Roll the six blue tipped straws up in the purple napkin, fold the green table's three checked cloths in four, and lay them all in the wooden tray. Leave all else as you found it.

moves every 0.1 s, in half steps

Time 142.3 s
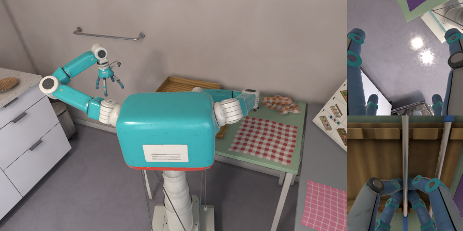C539 R517769563500600500463500593006t500491622i509500621m500510621r491500622e586715542 L396692564500600501600500490126t500573623i573500623m500427623r427500623e339662525

Rt500498501i501500501m500501501r499500501
Rt500502500i497500499m500497499r504500499
Rt500499501i501500501m500501501r498500501
hold
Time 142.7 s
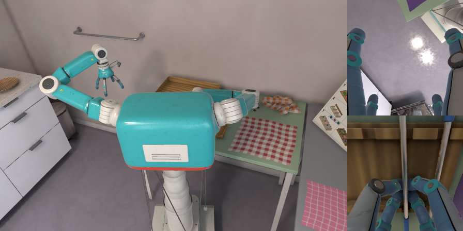C539 R517769563500600500463500593006t500490623i509500622m500510622r492500622e586715542 L396692564500600501600500490126t500573623i573500623m500427623r427500623e339662525

Rr497500501
hold
hold
hold
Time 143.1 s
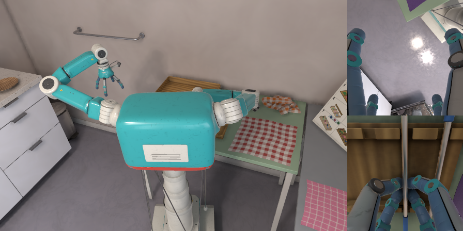C539 R517769563500600500463500593009t500489623i511500623m500511623r489500623e586715542 L396692564500600501600500490126t500573623i573500623m500427623r427500623e339662525

hold
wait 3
R500486500
R500476500
R501472498
